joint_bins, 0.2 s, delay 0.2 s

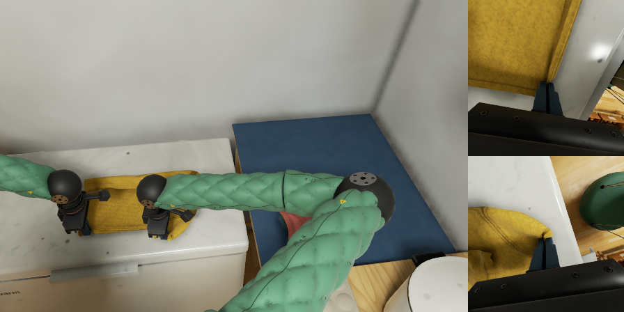R joints 82 49 -106 121 -108 74 -10, 610 -172 16, 0 0 -100, -100 7 0, 3. L joints 97 30 -124 115 -99 60 2, 631 60 14, 0 -1 -100, -99 -10 0, 2. Torso joints 745. Camera 49 -334 945, 69 -5 -73, -4 -100 3

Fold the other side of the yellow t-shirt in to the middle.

128 128 128 128 128 128 128 4 128 128 128 127 128 128 128 4 128
